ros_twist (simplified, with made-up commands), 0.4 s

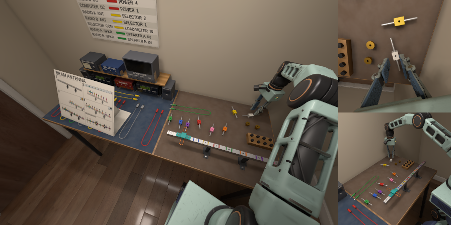R 697 -1 73, 0 0 -100, 78 62 -1, 30. Head 33 52. Camera -16 176 676, 52 34 -78, 55 -84 0

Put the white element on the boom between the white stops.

twist: {linear: {x: 0.003, y: -0.001, z: -0.019}, angular: {x: 0.01, y: 0.01, z: -0.01}}
gripper: {position: 0.030}
head: {pan: 0.00, tilt: 0.00}
